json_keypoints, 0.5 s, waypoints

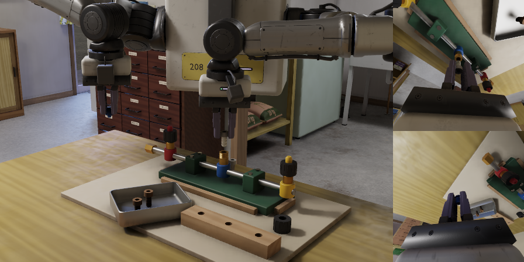R 388 -178 156, 0 0 -100, -33 95 0, 10. L 414 71 132, 0 0 -100, 18 -98 0, 15. Base. Camera 1335 248 417, -93 -23 -29, -24 97 0
{"right": {"points": [387.7, -177.7, 275.6, 392.5, -192.3, 155.6, 382.6, -163.5, 155.6]}, "left": {"points": [414.4, 71.1, 252.3, 417.2, 53.5, 132.3, 410.8, 88.4, 132.3]}, "base": [0.0, 0.0, 0.000]}

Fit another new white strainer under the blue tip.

{"right": {"points": [387.9, -177.5, 275.6, 392.4, -191.8, 155.6, 382.8, -164.0, 155.6]}, "left": {"points": [414.8, 70.9, 237.9, 417.3, 54.3, 117.9, 411.3, 87.2, 117.9]}, "base": [0.1, -0.1, 0.000]}
